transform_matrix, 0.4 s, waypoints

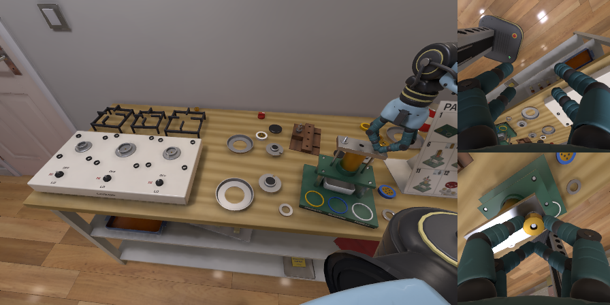R 268 -593 234, -4 5 -100, -97 -23 3, 18, tips 19 -17 129, 19 17 130, -19 5 126, -19 -5 126. L 303 239 370, 0 0 -100, 94 33 0, 49, tips 19 33 131, 19 -33 131, -19 -33 131, -19 33 131. Base. Head -29 46. Camera 122 -41 614, 61 -33 -72, -48 -88 0
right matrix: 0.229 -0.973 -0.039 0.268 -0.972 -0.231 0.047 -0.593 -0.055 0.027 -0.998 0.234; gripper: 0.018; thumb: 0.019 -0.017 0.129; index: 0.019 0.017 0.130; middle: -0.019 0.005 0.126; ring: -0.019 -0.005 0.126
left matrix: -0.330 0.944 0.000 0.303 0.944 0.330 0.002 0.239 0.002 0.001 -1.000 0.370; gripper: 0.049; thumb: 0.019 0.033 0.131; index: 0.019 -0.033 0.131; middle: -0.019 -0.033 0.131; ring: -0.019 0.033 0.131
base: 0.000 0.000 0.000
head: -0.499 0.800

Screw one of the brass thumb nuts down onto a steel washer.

right matrix: -0.675 -0.737 0.017 0.282 -0.736 0.675 0.056 -0.595 -0.052 0.026 -0.998 0.234; gripper: 0.004; thumb: 0.019 0.003 0.120; index: 0.019 -0.019 0.109; middle: -0.019 -0.014 0.114; ring: -0.019 0.015 0.113
left gripper: 0.050
head: -0.497 0.800
